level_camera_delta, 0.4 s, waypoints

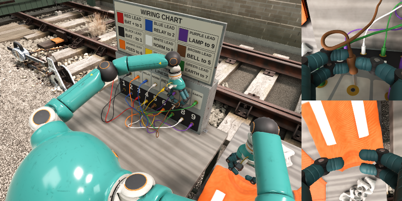R 335 671 426, 0 100 -1, -66 0 75, 21, tips 0 -20 129, 12 18 131, -12 19 130. L 149 656 812, 19 97 -17, -71 26 66, 6, tips 0 13 129, 12 -11 130, -12 -10 131. Base. Camera 1705, 1 62 79, 100 -1 0

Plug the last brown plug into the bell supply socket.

R500500500500500500499t500500501i500501500m500501500 L512501514502514498494t500483488i500515491m500516491 B500500500
